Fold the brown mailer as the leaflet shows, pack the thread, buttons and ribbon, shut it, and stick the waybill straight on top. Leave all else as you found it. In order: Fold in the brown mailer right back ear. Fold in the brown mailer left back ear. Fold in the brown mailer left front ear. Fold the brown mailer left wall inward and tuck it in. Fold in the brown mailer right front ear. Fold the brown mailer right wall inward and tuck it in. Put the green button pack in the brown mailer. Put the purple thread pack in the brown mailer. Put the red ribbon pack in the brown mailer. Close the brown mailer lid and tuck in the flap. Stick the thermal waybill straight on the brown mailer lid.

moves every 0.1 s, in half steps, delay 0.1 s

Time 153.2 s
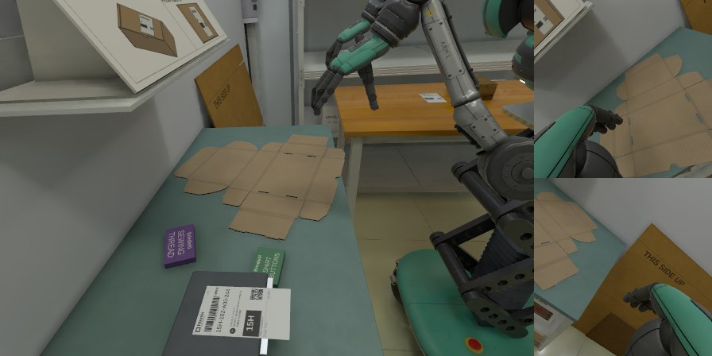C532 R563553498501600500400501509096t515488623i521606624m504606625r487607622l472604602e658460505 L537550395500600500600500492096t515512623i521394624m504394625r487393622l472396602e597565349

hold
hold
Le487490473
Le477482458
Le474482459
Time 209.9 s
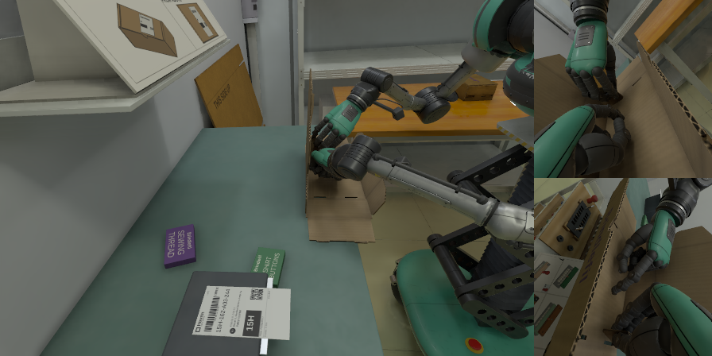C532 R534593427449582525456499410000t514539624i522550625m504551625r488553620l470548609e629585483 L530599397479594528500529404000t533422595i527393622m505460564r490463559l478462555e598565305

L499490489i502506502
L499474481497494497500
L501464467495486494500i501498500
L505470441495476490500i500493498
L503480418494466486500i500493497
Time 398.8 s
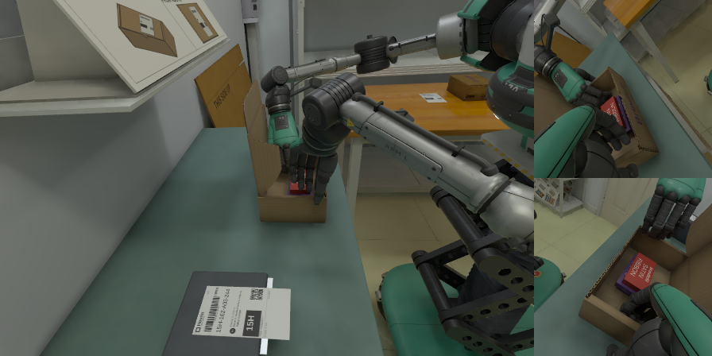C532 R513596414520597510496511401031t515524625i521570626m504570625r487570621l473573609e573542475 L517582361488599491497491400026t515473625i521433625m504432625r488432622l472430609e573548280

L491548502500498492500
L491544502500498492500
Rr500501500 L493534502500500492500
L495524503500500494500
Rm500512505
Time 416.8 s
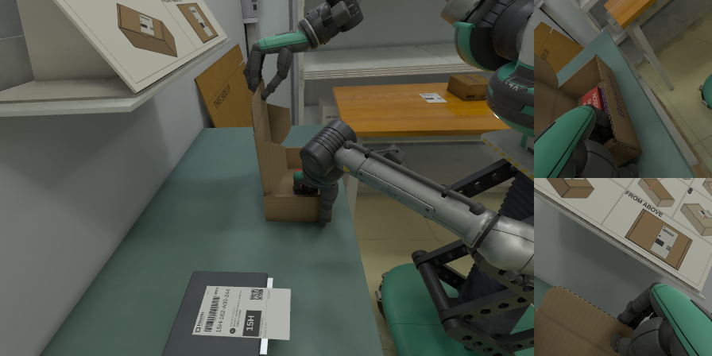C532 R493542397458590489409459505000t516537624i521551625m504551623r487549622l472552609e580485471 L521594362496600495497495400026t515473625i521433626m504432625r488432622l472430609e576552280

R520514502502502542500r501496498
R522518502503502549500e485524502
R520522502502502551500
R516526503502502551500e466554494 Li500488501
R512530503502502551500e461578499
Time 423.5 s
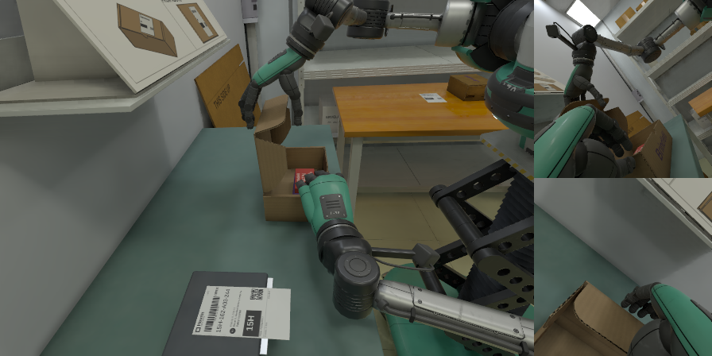C532 R499554386501600500400501506082t515498624i521595625m504595625r487595622l472596606e564516461 L522581359496558582503582442007t515464625i521442625m504442625r488442622l472439609e598569275

L501508502
hold
hold
L500500500
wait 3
R504498501 L504498501
R504496501 L504498499
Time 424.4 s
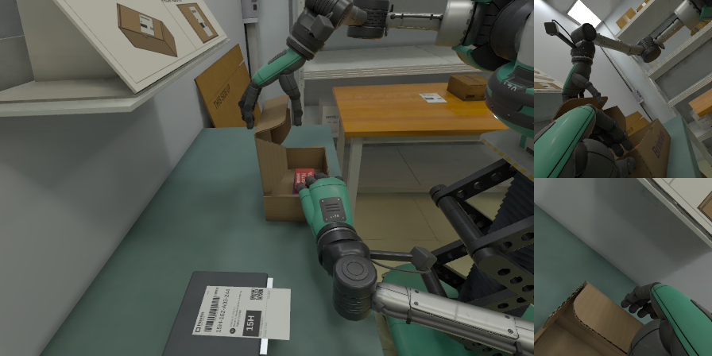C532 R500554386500600500400500506082t515498624i521595625m504595625r487595622l472596606e564516462 L522582359496558582504582442008t515465625i521442625m504442625r488442622l472439609e598569275

hold
L502500501
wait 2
L500502500
L500508500
L500512500
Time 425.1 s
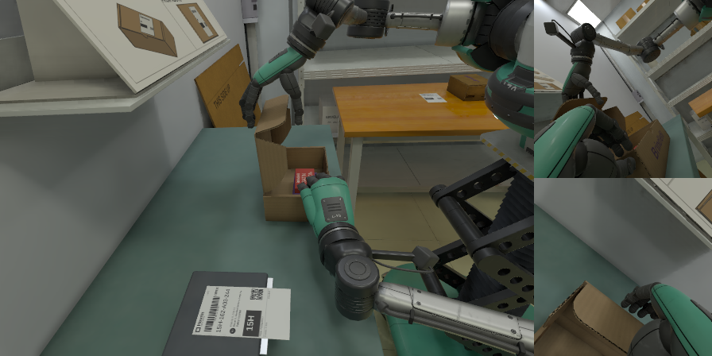C532 R500554386500600500400500506082t515498624i521595625m504595625r487595622l472596606e564516462 L523582359497558582503582442008t515465625i521442625m504442626r488442622l472439609e599569276

L500514500
L502514501
L501514502i500502500
Li499503500m501504499
Li499504499m501505498
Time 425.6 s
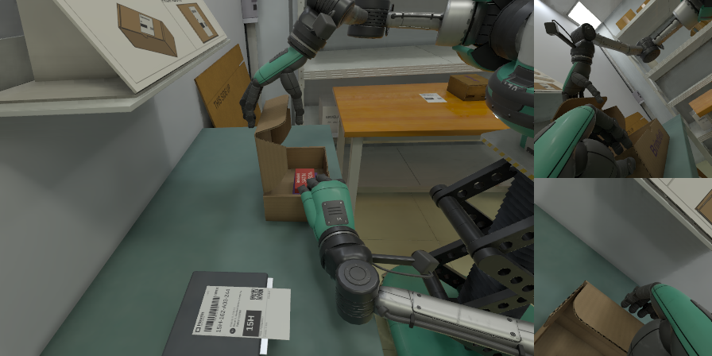C532 R500554386500600500400500506082t515498624i521595625m504595625r487595622l472596606e564516462 L523583359496557582503582443011t515465625i521439626m504439626r488440622l472439609e599570276

Li499505499m500506498r500502499
L499514502i500506499
L499516502i500506499m500507498r500503499
L499518502i500506498
Li500507498m501508498
L499520502i500507497m501508497
Li500508497m500509497r500503499
hold
Lm500510497r500503499
Li499509497m501510496
R504502499 Lr500503499
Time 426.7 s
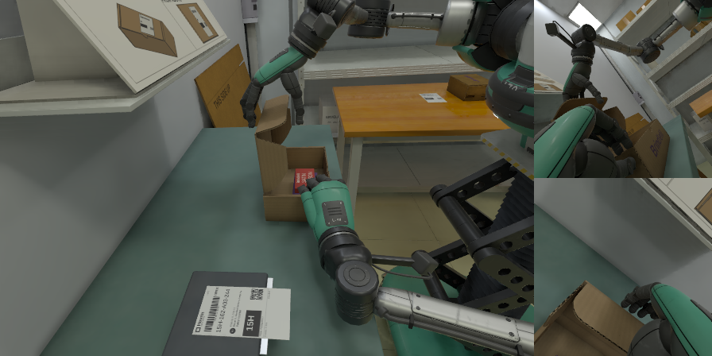C532 R500554386500600500400500506082t515498624i521595625m504595625r487595622l472596606e564516462 L523583359496556583502583444010t515465625i522440626m504440626r487441621l472439609e599570276

R517504499 Li499509497m501511496
R530506498 L501522502
R542508498e507498519 Li499510497m500511496r501503499
R551510496e506496514
R553516497e506500514 Lm500512496r501503500
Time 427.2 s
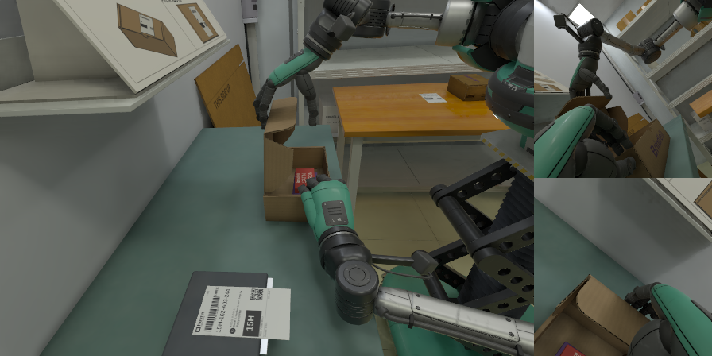C532 R510555386500600499400500506082t515498624i521595625m504595625r487595622l472596606e565516465 L523583359496556583502583444009t515465625i521441626m504440626r488441621l472439609e599570276

R549522497502500501500
R547530497m500499500 L499522502i500510497m501512495
R542536498499500502500 L499522502
R538544497501500504500i500498501
R530544496501500504500 Lm501512495
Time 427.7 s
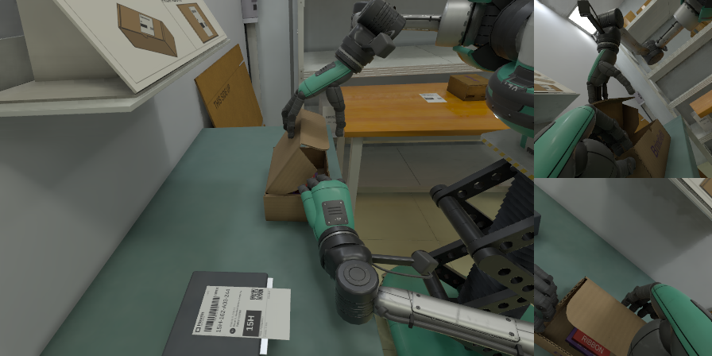C532 R523563385496600500400496506083t515498624i521596625m504596625r487595622l472596606e567520469 L523582359496556583502583444008t515465625i521442626m504441626r488442622l472439609e599570276

R523540498501500504500i500497501m501498500
R513530499501500504500t500506500i499500500m501500500r500495500l500498501
R500518500t500512500i500501500r500490500l500493503 Li499510497
Rt500512500m500501500r500489500l500491503 Li499510496m500512494r499501499
R492504500t500512500r500501500l500489502
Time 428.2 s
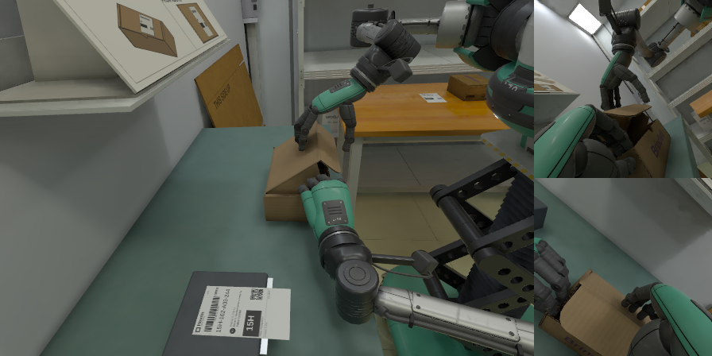C532 R526569385492600500400492506073t515508624i521597626m505596625r487588622l472590609e567522469 L523582359496556583502583444008t515465625i521442626m504441626r488442621l472439609e599570276

R490502499500500500500t500501500i500498500m499498500r500501500l500502499 Li499510496
R490502499t500504500i500495500m499495500r500501500l500505499 L500522500
R492502500i500495500m500495500r500499500 Lm501512495
R492502500t500504500i500495500m500496500l500499500 Lr500500501
R492502500500500500500t500504500i500495500m500496500l500497501
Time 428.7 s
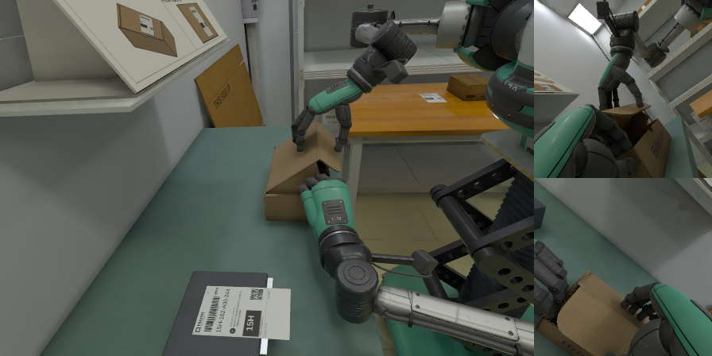C532 R524569385492600500401492506062t515515624i521593625m504592625r487589622l472590609e567523469 L523582359496556583502583444008t515465625i521442625m504442625r487443621l472439609e599570276

R492502500t500504499i500495500m500496500l500497500 Lr501500501
R492502500t500504499m500496500l500497500
R492502500t500504499i500496500m500496500l500497500 Lr501499500
R492502500t500504500i500496500l500498500 Li500510497m500513495
R492502500t500504500i500496500m500497500l500498500
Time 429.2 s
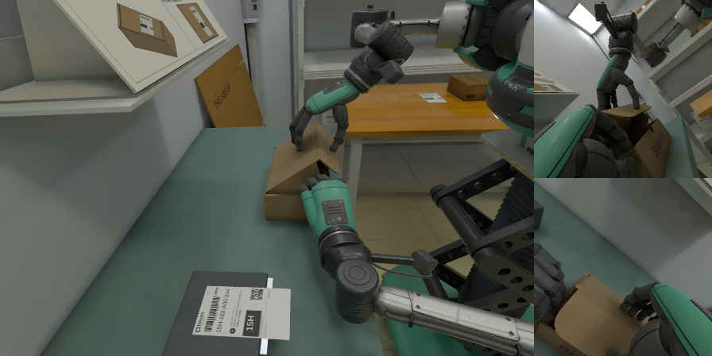C532 R523569385492600500401492506054t515518624i521588625m504587625r487589622l472585609e567523469 L523582359496556583502583444008t515465625i521442625m504441625r488442622l472439609e599570276

R494502498500500500500t500505500m500497500l500498500e500492500
R496502499i500497500l500498500 Lm500513494r499500500
Rt501504500i500497500m500497500
Rt501504500i500496500l500499500
Rm500496500l500499500
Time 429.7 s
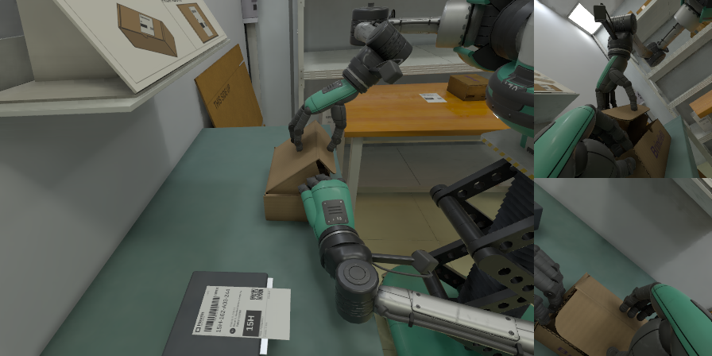C532 R523569385491600500401491506050t515521624i521586625m504586625r487589622l472583609e567522469 L523582359496556583502583444008t515465625i521442625m503442626r487442622l472439609e599570276

R498504499501500502500m500496500l500499500 L500520500t500504499i499505497m501509494r500496500l500496500
R498504499500500506500t500504499i500496500m500496500l500498500 L500514500t500505499i499504497m501508494
R498506499501500513500m500496500 L499504498498498499500i499503498m502507495
R500508500501502519500t500504499 L499490489t500501500i500503498
R502508499502502523500t500504500m500497500l500499500 L500474479i500502499m501506497
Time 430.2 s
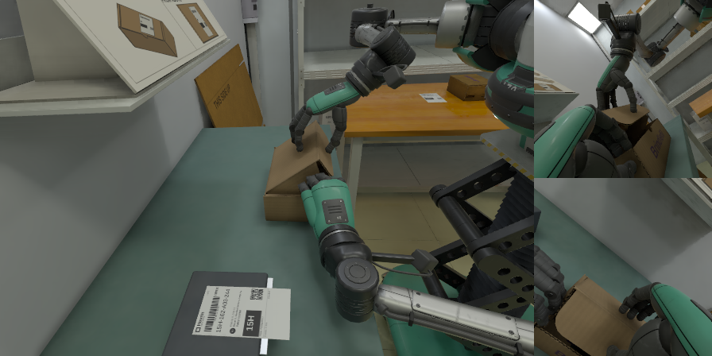C532 R522570385482598501402482506045t516523624i521583625m504583625r487589622l472581609e567522469 L523582359496557582503582443011t515469624i520444623m504444623r487438622l472435609e599570276

R504510499503502526500t499504500i500498500m500497500 L499460468498498499500t500499501i500499501m501503498e508488486
R502510501501502525500i500497500l500498500 L500460465492496498500t500506500i501488502m500487503r500493500l500494500e512484481
R501510502501502525500t500503500i500497500m500497500 L500468465482490497500t500508500i501487502m500484504r500492500l500492500
R499512502503502526500i500497500l500498500 L500474465474486495500m500486503
R500512500502500528500t500503500i500497500m500497500l500498500e495506488 L500476465471484494500t500503500
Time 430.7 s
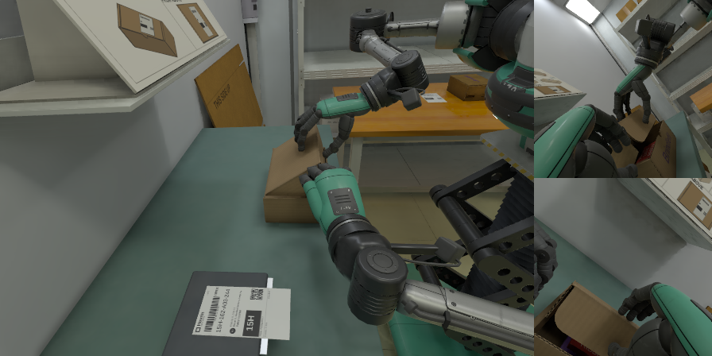C532 R522571385462592502408462507039t515526624i521580625m504580625r487589622l472579609e567524468 L522573350492565576508576436026t515475624i521433625m504434624r487431622l472429609e602565270

R500514500502500528500i500497500l500498500e494506486 L500476465471484494500i500498500
R502514501502502530500t500503500m500497500l500498500e494514486 L502476465470484495500
R502516501502500523500t500503499i500497499l500498500e496514486 L502480471472486496500
R504520499502500515500t500503499m500497499l500498500e495512488 L500486477478488496500
R506522500500500500500i500497500m500497499e498510493 L500492485488492499500
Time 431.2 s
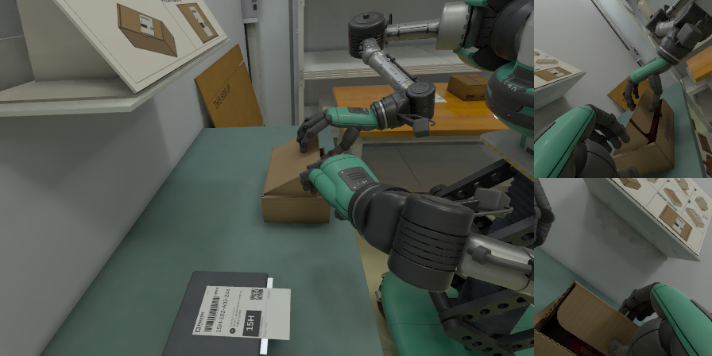C532 R522575385440580504420440506034t515528623i521577625m504578625r487589622l472575609e565527464 L522568340486584553523555419032t515476624i521430625m504430625r487430622l472427609e607544258

R509520498499500487500
R508512500498500479500t500502500i500499500m500499500 L500500500498500499500
R506506500497500474500t500501500i500500499m500500501
R506500500499500475500t500499500i500501499m500501500r500501500l500502500
R506498500498500477500t500499500i500502500m500501500r500502500l500503500 L500500500
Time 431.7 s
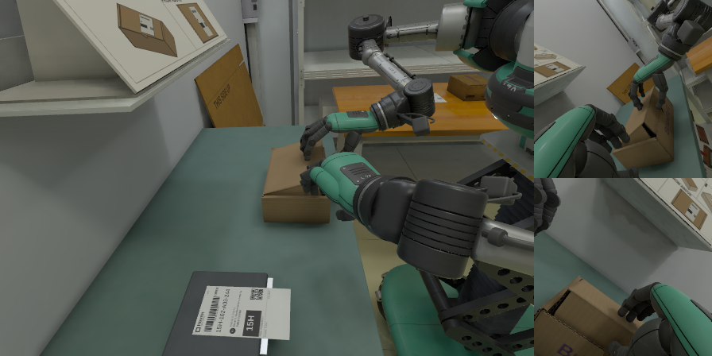C532 R525578385456590503411456507036t515528624i521578624m504579626r487589622l472575609e566528466 L522568339485585550524552418032t515476624i521430625m504430625r487430622l472427609e607542257

R506500500498500477500t500497500i500503501m500501500r500503500l500504500
R506500500499500475500t500497500i500503500m500501500r500504500l500503500
R506504500498500477500t500493500i500505500m500502499r500505500l500506500e503492505
R509510498497500480500t500488501i500506500m500504499r500505500
R509518498499500487500t500488501r500502500l500504500
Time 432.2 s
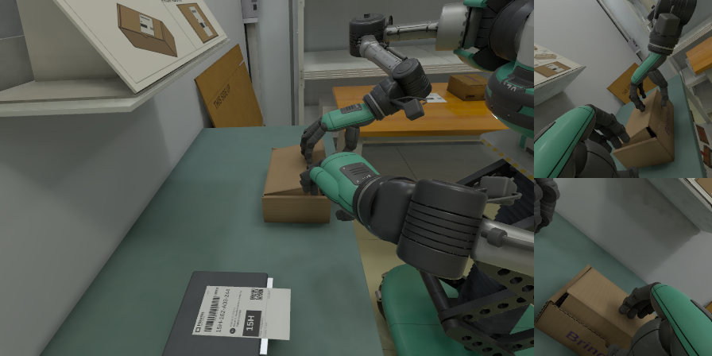C532 R528579385476597502403475508051t515520624i521585625m504587625r487596622l472583609e567527468 L522567339485585550524553418032t515476624i521430625m504430625r487430622l472427609e607542257

R508526500i500501500r500499500l500503500
R508526500500500500500t500496500r500497500
R504518499499500504500r500496500
R502512499m500497501r500496500
Ri500498501m501496501r500495500
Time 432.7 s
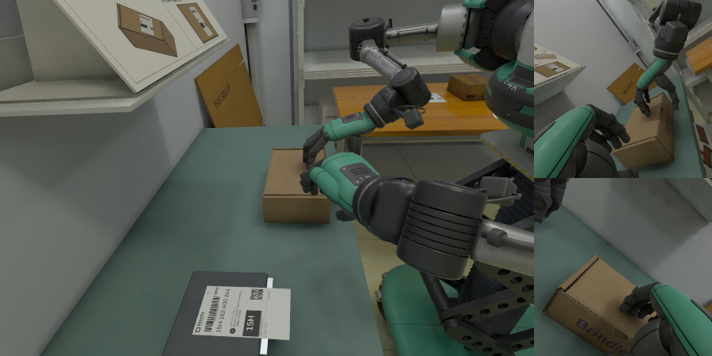C532 R529584385476597502403476507061t515512624i521586625m504589625r487592622l472586609e567530468 L522568339485585550524553418032t515476624i521430625m504430625r487430622l472427609e607542257

Rt500499500i500497501r500495500
Rm501495500r500495500
Ri500498500r500496500
R502504501m500495500r500496500
R502506501i500498499
R502508501
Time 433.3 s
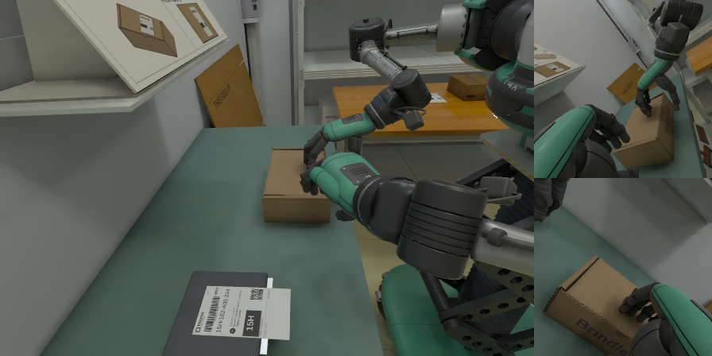C532 R529584385475597502403475507060t515511624i521584626m504588625r487584622l472586609e567530468 L522568339485585550524552418032t515476624i521430625m504430625r487430622l472427609e607542257

R502510501m500495500
hold
Rm500494500
hold
Rm500493500
hold
Ri499500501 Lt500501501i500498501
Lt500508502i500490502m500494501r501505498l500501500
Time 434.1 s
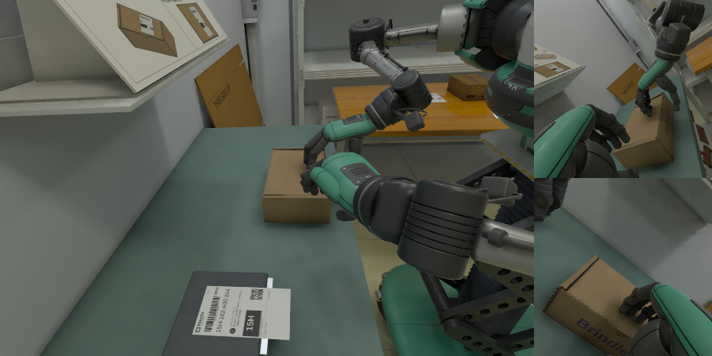C532 R529584385474597502404474507059t515511624i521583625m504588625r487584622l472586609e567530468 L522568339485585550524553418032t515477624i521429626m504430625r487430622l472427609e607542257

Rm499492500 Lt500521502i501481502m500482503r502521485l503514495
Lt500529499i502471499m501471501r502528467l507531480
Lt501527497i502475497m502471499r502523454l506531462
R499510502 Lr501507464l504516461
Ri501500500 Lr501501480
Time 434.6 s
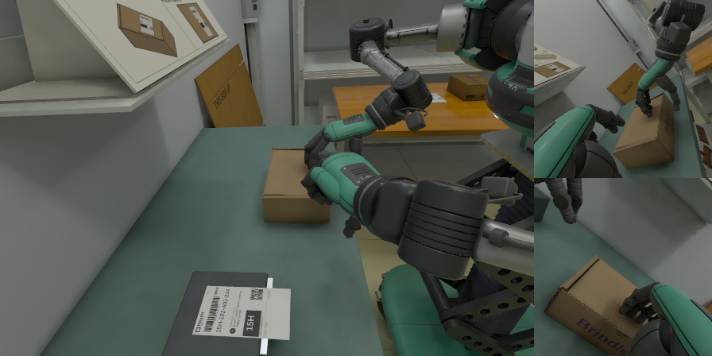C532 R529584384474597501404474507059t515511624i520583626m504586625r487584622l472586609e567530468 L523568339485585550524553418096t515510624i523396625m506396626r490461574l479462572e607542257

Ll500500490
Lr500500498l500500498
R499508502m500493500 L497502495502496501500t500490501i500506501m500505500r500500498l500500496
R499506502501500498500 L496504484505486506500t500485502i500511501m500511500
R499502502 L498506477506480508500t499485501i500512501m500511500
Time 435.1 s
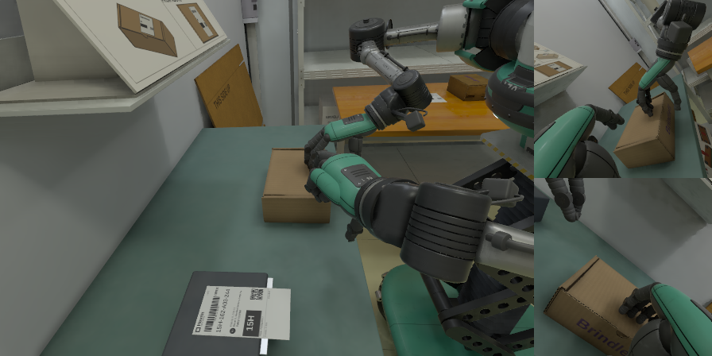C532 R529584385474597502404474507058t515511624i521582626m504585625r487584622l472586609e567530468 L522568337481584551527554420088t516503624i523401626m506399626r490460566l479461561e609540256

R502496501 L500506479504482507500t499488500i500511500m500511500e528446483
R502490501m500495500 L499506483505484506500t500489500i500511500m500511500e522466490
R500484500 L496506484505484506500t500488500i500510500m500512500
R498482499m500503500 L499508483505482506500t500488500i500510500m500512500
R499474504502498501500 L499510475507476510500t500490500i500511500m500512500
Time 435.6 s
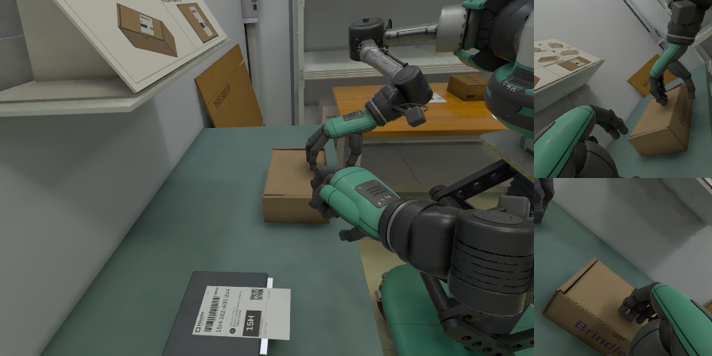C532 R529581385475597502403475507056t515511624i521583626m504580625r487584622l472586609e567529468 L521570332468580551536560428051t515484625i523419626m506418626r490460566l479461560e617536254

R496458507502492501500 L497512462511466514500t500491500i500512500m500513500
R492456514502482501500t500505500i500495500m500493500r500494500l500494500e518468539 L495514453512460516500t500498499i500503499m500503499
R485470525502468499500t500511500i500489500m500488500r500489500l500489500 L496514451512456516500t501485496i500508498m500508497r500499498l500499498
R478484533503458497500t500512500i500488500m500489500r500488500l500488500 L497516453512456516500t500498500i500503500m500504500r500499500l500499500
R477490537504454495500t501503500i500498500m500499500r500494500l500494500 L496518455512456516500t501492498i500506499m500506499r500500499l500500499
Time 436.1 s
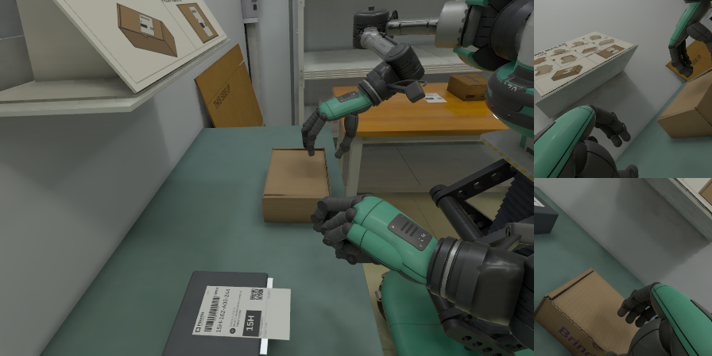C532 R526573389476597499404477485038t515520625i521573626m504572625r487574622l472575609e573523479 L518573319440568542549573452024t515470623i523432625m506431624r490459565l478461559e637554261

R477492537504454495500t501510498i500495499m500497499r500497500l500497500 L494516457511456518500t500505502i500499501m500499502r500500501l501500501
R475492536503452497500t500502500i500498500m500498500e552484557 L492516456511456518500t500495499i500503499m500503499l501500500
R475490536501452496500t500505499i500495499e547480545 L492516456512456516500t501485496i499508499m500508498r500500498l500500498
R475490536502454494500t500498501i499500500 L492516456512456516500t500503500i500499500m500499500r500500501l500500501
R475492536504454495500i500501500 L491514458512458516500t500509502l500500501
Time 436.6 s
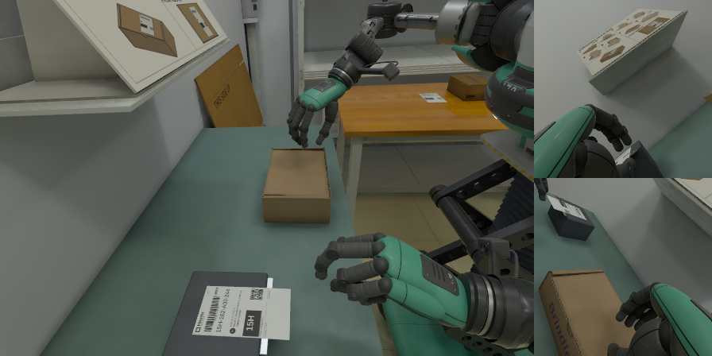C532 R520571399483598493419483444029t515525624i521569625m504570625r487571622l472572609e586519493 L515576306417552519550585483011t516463621i523437624m506437624r490460564l479461558e650575281

R474492538503452497500 L492514462510462515500t499512503
R474492538503454497500 L494510471507472512500
R473492536503454497500 L496506484505484506500
R473492536503452497500 L498504493501492502500
R475492535503452497500
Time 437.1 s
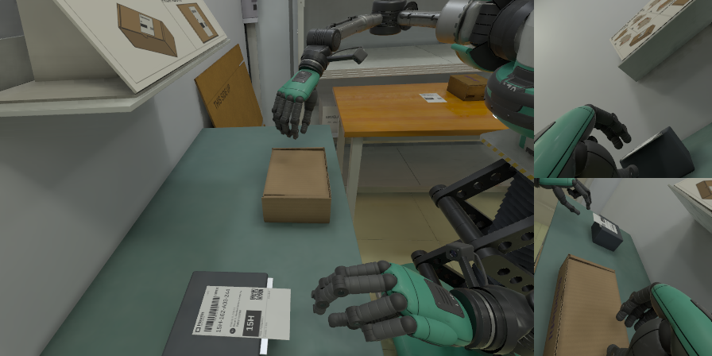C532 R513569409491599491450487414032t515523625i521570625m504570625r487571622l472572609e588519494 L514579299410544502544590499029t515475624i523432625m506432625r490460566l479461560e650587304

R478492533503452497500
R478492533503452497500
R479494529503458497500
R483496522503468497500e472498473
R490496514502480499500
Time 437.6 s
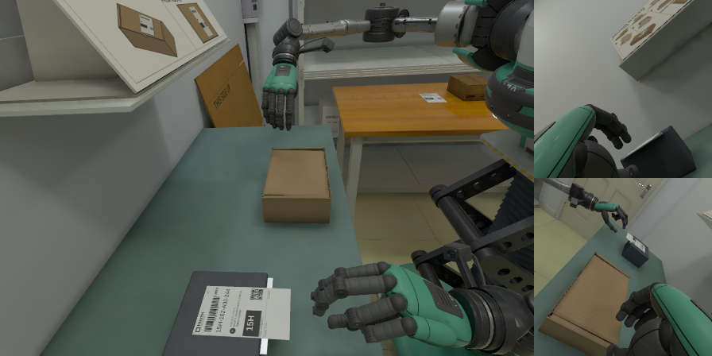C532 R507567417498600491487490401032t515523625i521570625m504570625r487571622l472572609e581522488 L513579299410544502544590499029t515475624i523432625m506431625r490460566l479461560e650588304

hold
hold
hold
hold
L496498501
L487498501
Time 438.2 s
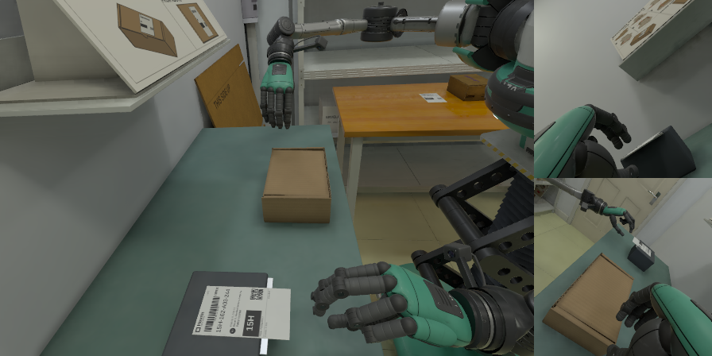C532 R507567418499600491490491401032t515523625i521570625m504570625r487571622l472572609e580522487 L513579299410544502544590499029t515475624i523432625m506431625r490460566l479461560e650588304

L479500502
L470500502500502500500
L468502501
L468500501
L468500501
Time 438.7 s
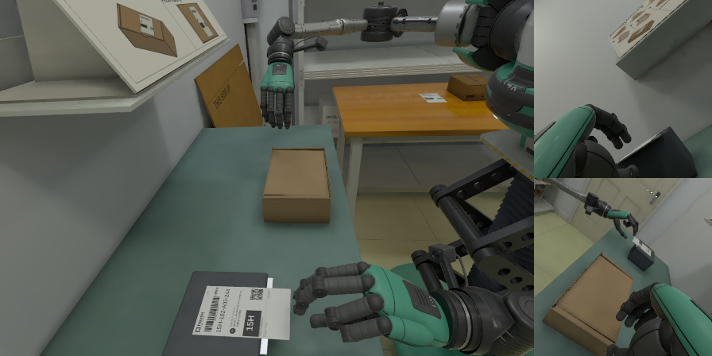C532 R507567418498600491490491401032t515523625i521570625m504570625r487571622l472572609e580522487 L506579299410544503544590499029t515475624i523432625m506431625r490460566l479461560e643589300

L470500502500502500500
L477500502
L483500501
hold
hold
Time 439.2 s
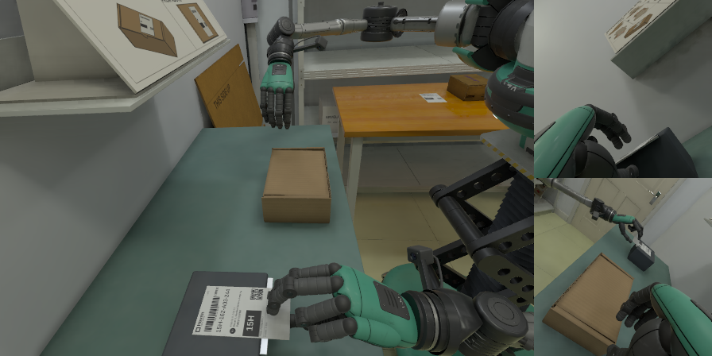C532 R507567418498600491490491401032t515523625i521570625m504570625r487571622l472572609e580522487 L500579300410544504544590498029t515475624i523432625m506431625r490460566l479461560e637589298

hold
L500498500t500494500i500503500m500504500
hold
Lt500494500i500503500m500504500
Lt500495500i500503500m500504500
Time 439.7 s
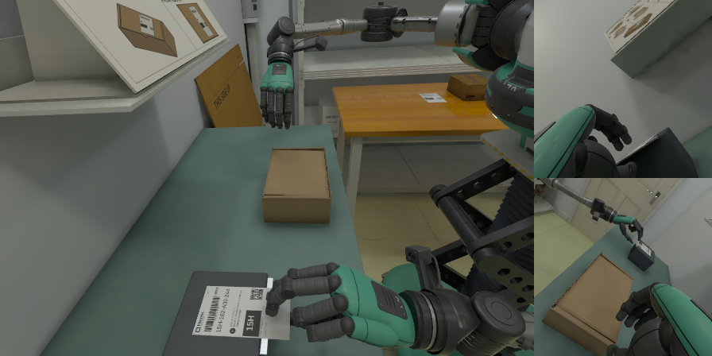C532 R507567418499600491490491401032t515523625i521570625m504570625r487571622l472572609e580522487 L500579300410544504544590498020t515469624i523434625m506435625r490460566l479461560e637589298

Lt500496500i500503500m500504500
L500500500t500496500i500504500m500504500
Lt500495500i500504500m500505500
Lt500495500i500504500m500505500
Lt500495500i500504500m500505500
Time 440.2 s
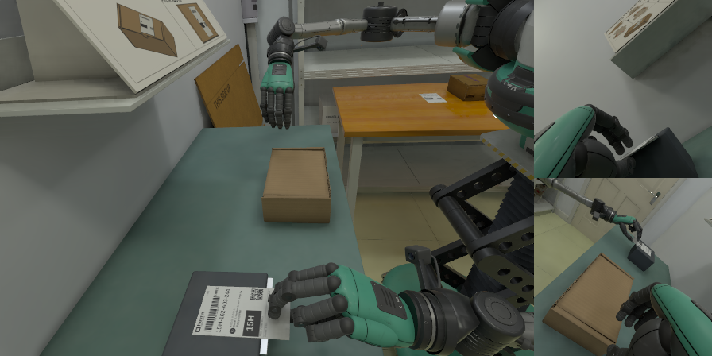C532 R507567418499600491490491401032t515523625i521570625m504570625r487571622l472572609e580522487 L500579300410544504544590498006t515462625i523440625m506442625r490460566l479461560e637589298

Lt500495500i500504500m500505500
Lt500496500i500504500m500505500
Lt500499500i500504501m500500499
Li500504500m500499499
Lt500498499i500504500m500502499
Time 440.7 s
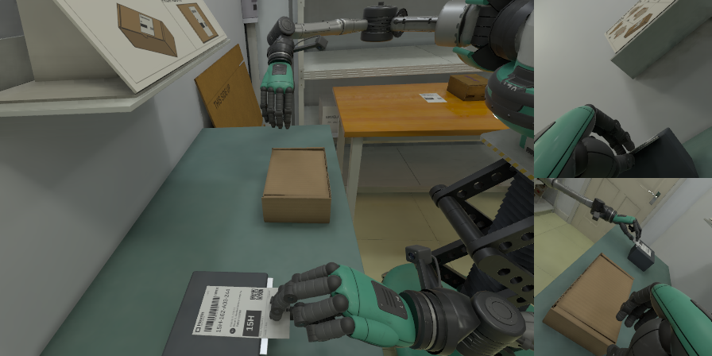C532 R507567418498600491490491401032t515523625i521570625m504570625r487571622l472572609e580522487 L500579300410544504544590498001t515460625i524445626m506444625r490460566l479461560e637589298

Lt500493498i499502499m500505499r500500499l500500499
Lt501488496i499504498m499506498r500500497l500500497
Lt501485495i499505497m499507497
Lt501487495i499506497r500500497l501500497
Lr500500497l501499498
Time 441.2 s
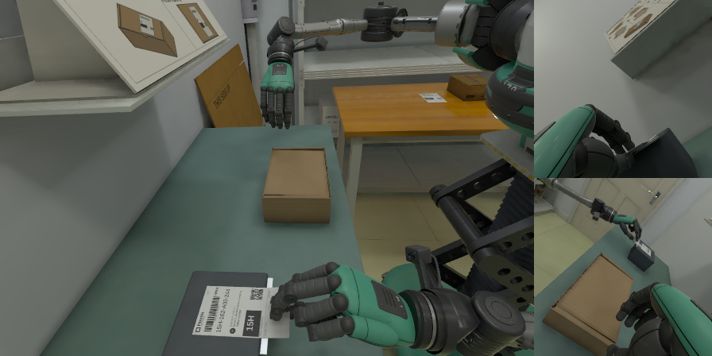C532 R507567418498600491490491401032t515523625i521570625m504570625r487571622l472572609e580522487 L500579300410544504544590498000t515458624i524445625m506445626r490460563l479461557e637589298

Lt501489496l501499498
Lr500500497l500500498
Ll500500498
Lr500500497l500500498
L502496499
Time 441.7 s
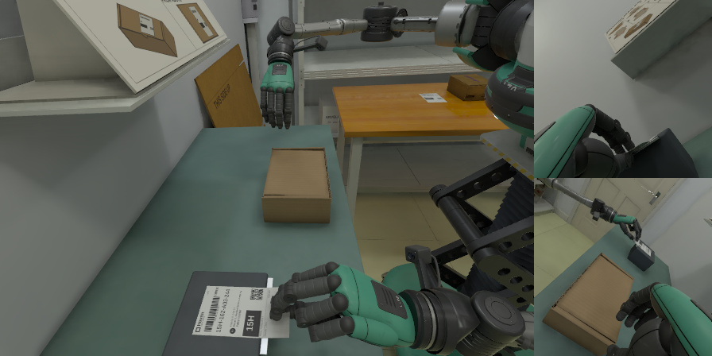C532 R507567418498600491490491401032t515523625i521570625m504570625r487571622l472572609e580522487 L500579300410544504544590498000t515458624i524446625m506445626r491460559l479460553e637589298

L504488499r499499498l500499498
L511476499
L517460499e515466440
L525446499r500499499l500499499e519454428
L525440499e517448428
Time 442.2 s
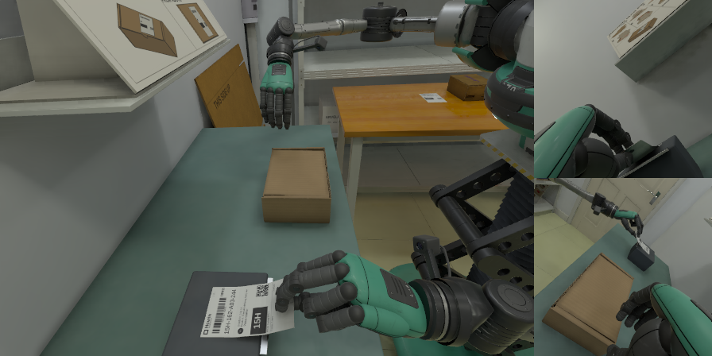C532 R507567418498600491490491401032t515523625i521570625m504570625r487571622l472572609e580522487 L503570300410544504544590498000t515457624i524446625m506446625r490459557l478459551e640582286

L526440503e516446436
L525442514t502490496r500498499e513450448
L521456535e504464466
L517476565e492488485
L515490585500500500500e481508501
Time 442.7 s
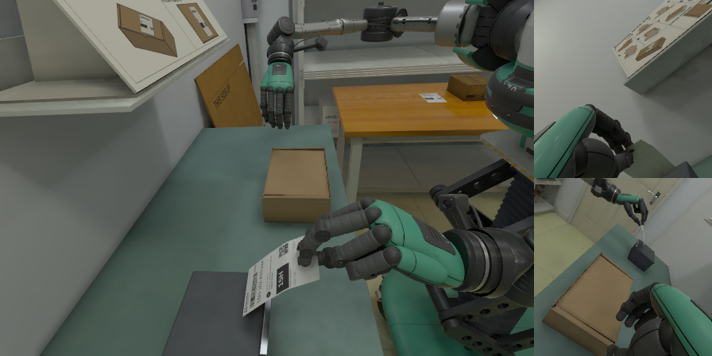C532 R507567418498600491490491401032t515523625i521570625m504570625r487571622l472572609e580522487 L509558308410544504544590498000t515457624i524446625m506447625r490457556l478458551e641572274

L512498595e472518509
L511500599e466526517
L511500599500502500500e463532527
L511500597t501490497m500507497e461538534
L511500599e462540545
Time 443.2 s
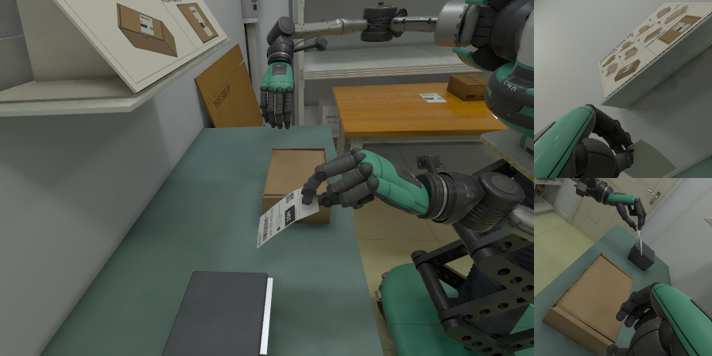C532 R507567418498600491490491401032t515523625i521570625m504570625r487571622l472572609e580522487 L512558334410544504544590499000t515458624i524446625m506447625r490457556l478458551e632579280

L511500599501502498500e463542556
L513500599e467542565
L513502599e469540570
L511500599e472534575
L511500599500502500500e475530578
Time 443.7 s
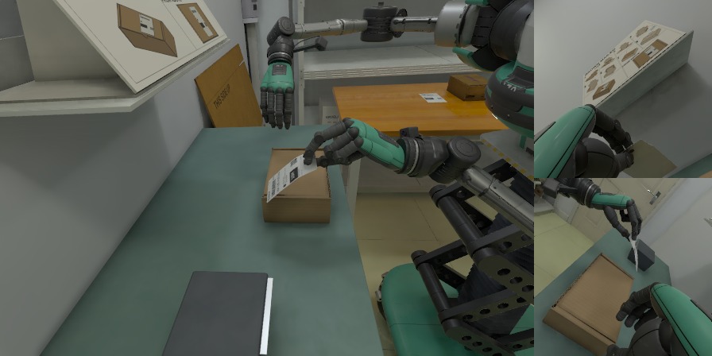C532 R507567418498600491490491401032t515523625i521570625m504570625r487571622l472572609e580522487 L516558361410544504544590499000t515458624i524446625m507447625r490457556l478458551e623591299

L511500599e477524579
L511500599e480518577
L511498599500502500500e467510565
L510500586e450502542
L508500567500502500500e450496523
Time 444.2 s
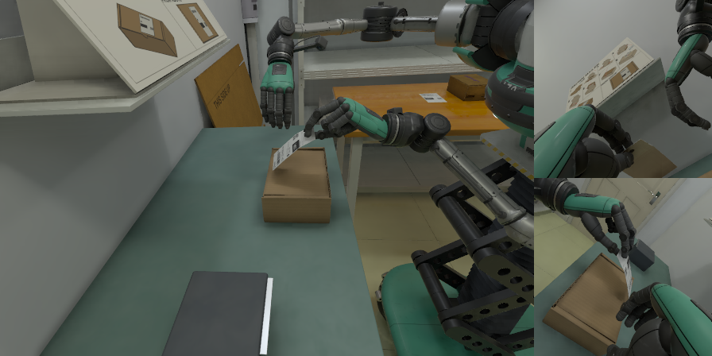C532 R507567418499600491490491401032t515523625i521570625m504570625r487571622l472572609e580522487 L519558387410544505544590498000t515458624i524446625m507447625r490457556l478458551e614595318

L505500541e466496511
L504500516e484498504
L501500502
Lm499507496
hold
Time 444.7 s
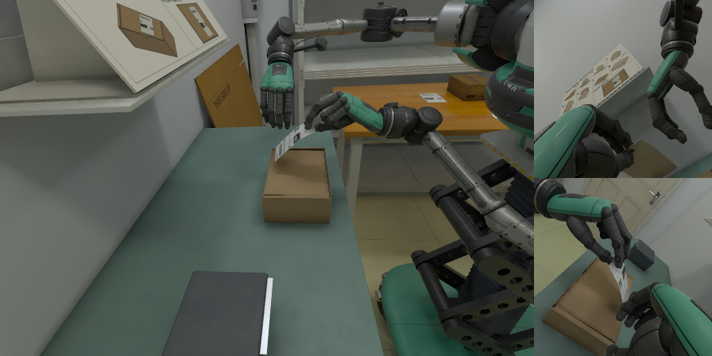C532 R507567418498600491490491401032t515523625i521570625m504570625r487571622l472572609e580522487 L519558393410544506544590498000t515458624i524446625m507447625r490457556l478458551e610594319

hold
L500508500498502499500
L498516499494502500500
L496524499492502500500
L498528499492502500500
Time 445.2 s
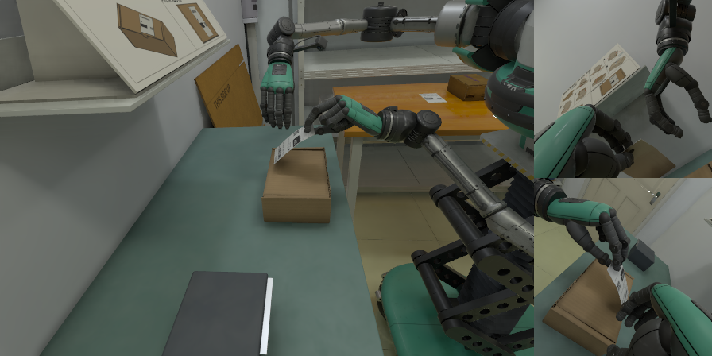C532 R507567418498600491490491401032t515523625i521570625m504570625r487571622l472572609e580522487 L519561393411544505544590494000t515458624i524446625m507447625r490457556l478458551e610594318

L502530501
L506528500497502497500
L513526499498500493500
L517526499499500489500
L515526498498500485500
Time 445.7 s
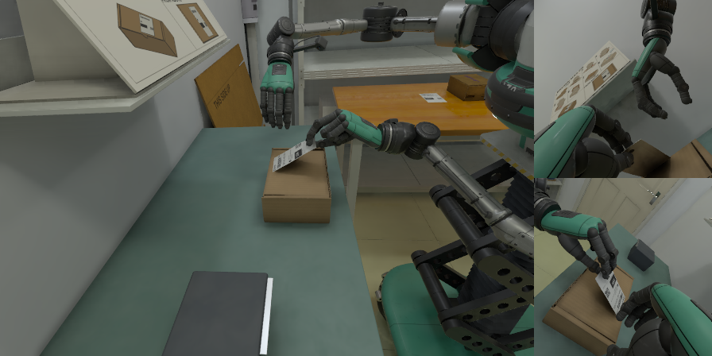C532 R507567418499600491490491401032t515523625i521570625m504570625r487571622l472572609e580522487 L521569393413549504548587491000t515458624i524446625m507447625r490457556l478458551e613594315

L513526499499498483500
L508520500499498483500
L506514500499500487500
hold
hold
